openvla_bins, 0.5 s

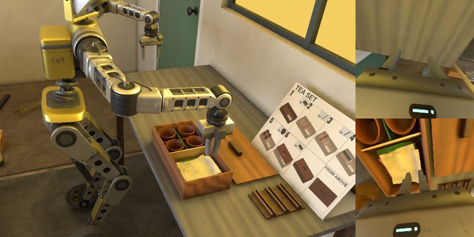R 115 111 1135, -7 84 53, 93 -14 35, 19. L -145 -328 1780, -6 84 54, -93 15 -34, 70. Base. Camera 803, 7 -84 -53

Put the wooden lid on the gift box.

128 123 124 128 128 128 43 128 128 128 128 128 128 162 128 128 128
